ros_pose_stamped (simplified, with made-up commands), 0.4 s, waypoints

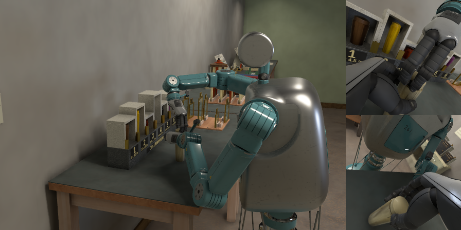R 463 -197 139, 1 0 -100, -61 79 0, 36, tips 15 22 124, 21 73 125, 4 73 125. L 464 -192 98, 0 -93 -38, -100 0 0, 39, tips 15 -20 124, 21 -74 125, 4 -74 125. Base. Camera -9 1319 612, 31 -92 -25, -95 -32 1
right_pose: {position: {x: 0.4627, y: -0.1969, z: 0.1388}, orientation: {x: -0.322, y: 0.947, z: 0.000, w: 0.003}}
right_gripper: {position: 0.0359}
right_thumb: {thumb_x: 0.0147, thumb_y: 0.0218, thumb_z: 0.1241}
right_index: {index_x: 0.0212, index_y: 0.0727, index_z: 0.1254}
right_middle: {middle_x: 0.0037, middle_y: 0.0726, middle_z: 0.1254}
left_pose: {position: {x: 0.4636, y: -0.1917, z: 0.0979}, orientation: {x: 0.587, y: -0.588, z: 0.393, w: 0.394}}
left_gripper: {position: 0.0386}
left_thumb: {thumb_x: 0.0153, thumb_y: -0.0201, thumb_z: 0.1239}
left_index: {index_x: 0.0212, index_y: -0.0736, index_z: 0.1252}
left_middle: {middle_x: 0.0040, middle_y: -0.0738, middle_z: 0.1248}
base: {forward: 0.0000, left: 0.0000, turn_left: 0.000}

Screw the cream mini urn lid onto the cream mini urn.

right_pose: {position: {x: 0.4631, y: -0.1974, z: 0.1388}, orientation: {x: -0.105, y: 0.994, z: -0.001, w: 0.002}}
right_gripper: {position: 0.0209}
right_thumb: {thumb_x: 0.0185, thumb_y: 0.0533, thumb_z: 0.1137}
right_index: {index_x: 0.0201, index_y: 0.0505, index_z: 0.1189}
right_middle: {middle_x: 0.0044, middle_y: 0.0598, middle_z: 0.1212}
left_pose: {position: {x: 0.4636, y: -0.1915, z: 0.0980}, orientation: {x: 0.583, y: -0.590, z: 0.394, w: 0.395}}
left_gripper: {position: 0.0242}
left_thumb: {thumb_x: 0.0186, thumb_y: -0.0521, thumb_z: 0.1140}
left_index: {index_x: 0.0203, index_y: -0.0516, index_z: 0.1192}
left_middle: {middle_x: 0.0044, middle_y: -0.0635, middle_z: 0.1223}
